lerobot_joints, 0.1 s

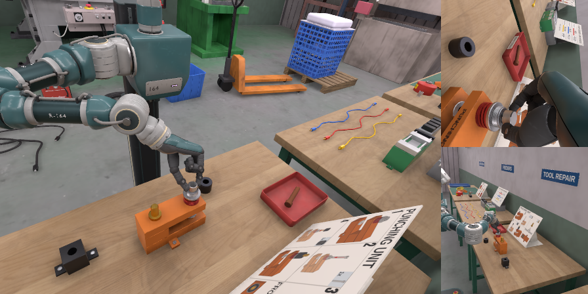R joints 89 64 -89 126 79 -44 -36, 493 -87 153, 57 -1 -82, -1 100 -2, 8, tips 16 31 124, 16 63 125, 7 45 63, -10 43 56, -22 41 51. Torso joints 645. Base. Camera 832 -311 593, -60 52 -61, 57 81 14
{"j1.pos": 89.1, "j2.pos": 63.6, "j3.pos": -88.7, "j4.pos": 126.4, "j5.pos": 79.2, "j6.pos": -43.6, "j7.pos": -35.8, "grip.pos": 9, "thumb_x.pos": 15.6, "thumb_y.pos": 30.6, "thumb_z.pos": 124.1, "index_x.pos": 16.2, "index_y.pos": 63.0, "index_z.pos": 125.1, "middle_x.pos": 6.7, "middle_y.pos": 44.6, "middle_z.pos": 62.8, "ring_x.pos": -10.0, "ring_y.pos": 42.9, "ring_z.pos": 55.6, "little_x.pos": -21.8, "little_y.pos": 41.4, "little_z.pos": 51.0, "t1.pos": 644.5, "forward.pos": 0.0, "left.pos": 0.0, "turn_left.pos": 0.0}

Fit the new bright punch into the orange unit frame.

{"j1.pos": 88.7, "j2.pos": 63.6, "j3.pos": -88.9, "j4.pos": 126.5, "j5.pos": 78.8, "j6.pos": -43.2, "j7.pos": -35.6, "grip.pos": 7, "thumb_x.pos": 15.6, "thumb_y.pos": 29.6, "thumb_z.pos": 124.1, "index_x.pos": 16.2, "index_y.pos": 64.0, "index_z.pos": 125.1, "middle_x.pos": 6.7, "middle_y.pos": 44.7, "middle_z.pos": 62.7, "ring_x.pos": -10.1, "ring_y.pos": 43.2, "ring_z.pos": 55.2, "little_x.pos": -21.1, "little_y.pos": 40.6, "little_z.pos": 51.8, "t1.pos": 644.6, "forward.pos": 0.0, "left.pos": 0.1, "turn_left.pos": 0.0}
